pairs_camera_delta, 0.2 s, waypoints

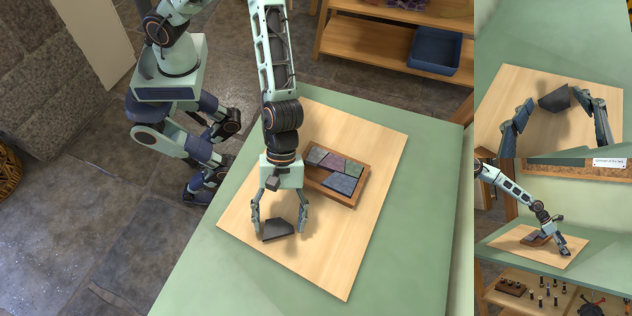R 105 166 697, 4 90 43, -100 1 8, 94. Base. Camera 731, -7 -53 -85

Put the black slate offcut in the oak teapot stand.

position x=+0 y=+1 z=+2 rotation rx=+0.3 ry=+0.4 rz=+0.4 grip=-34 | base forward=+1 left=+0 turn_left=+0.0
